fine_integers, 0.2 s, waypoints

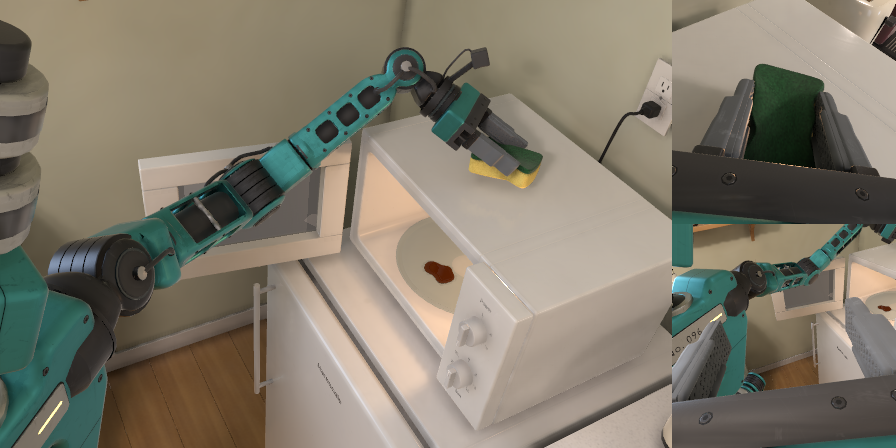R 339 -77 1309, -46 89 -7, 89 46 5, 94. L 467 683 1183, 90 -10 -42, -11 -99 0, 48. Camera 425 -245 1794, -17 73 -66, 95 29 7
33858,-7665,130876,-8546,-14842,-8621,9400,46666,68283,118308,25948,-1497,16535,4825

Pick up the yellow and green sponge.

33845,-7668,130878,-8546,-14841,-8624,9400,44165,65530,118305,25907,-1312,16556,4701
